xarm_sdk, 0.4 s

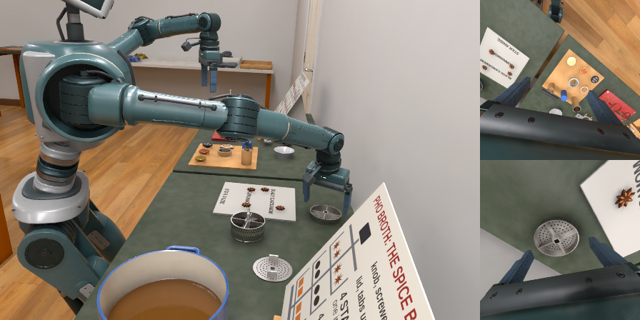R 664 -206 45, 19 15 -97, -61 79 0, 108. L 424 240 310, 0 0 -100, 0 100 0, 110. Base. Camera 100 -1020 531, 32 88 -36, 95 -32 4
right.set_servo_cartesian([664.0, -205.8, 45.4, 179.8, 13.7, -142.1])
right.set_gripper_position(835)
left.set_servo_cartesian([424.1, 240.3, 310.3, -180.0, 0.0, -180.0])
left.set_gripper_position(850)
base.move(0.0, 0.0, 0.0)

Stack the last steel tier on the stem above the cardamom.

right.set_servo_cartesian([663.0, -211.8, 17.4, 179.8, 13.7, -142.4])
left.set_servo_cartesian([424.3, 240.1, 310.3, -180.0, 0.0, -180.0])
base.move(-0.1, 0.0, 0.0)
